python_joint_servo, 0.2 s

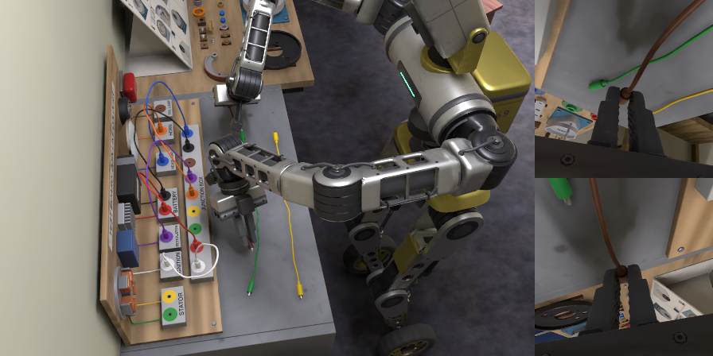R joints 105 37 -125 106 73 -91 -17, 449 -283 67, 14 -56 -82, 99 0 17, 10. L joints 96 7 -116 69 91 -99 -14, 494 131 66, -6 54 -84, -96 -26 -10, 10. Torso joints 464. Base. Camera 600 775 1174, -14 -58 -81, -97 24 -1
right.servo_j([1.827, 0.652, -2.173, 1.858, 1.279, -1.584, -0.305])
right.gripper.move(0.010)
left.servo_j([1.668, 0.115, -2.016, 1.199, 1.591, -1.735, -0.242])
left.gripper.move(0.010)
torso.move(0.464)
base.move(0.000, 0.000, 0.000)

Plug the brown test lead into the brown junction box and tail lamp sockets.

right.servo_j([1.865, 0.774, -2.133, 1.905, 1.299, -1.539, -0.274])
right.gripper.move(0.000)
left.servo_j([1.701, 0.168, -1.952, 1.291, 1.608, -1.689, -0.122])
left.gripper.move(0.000)
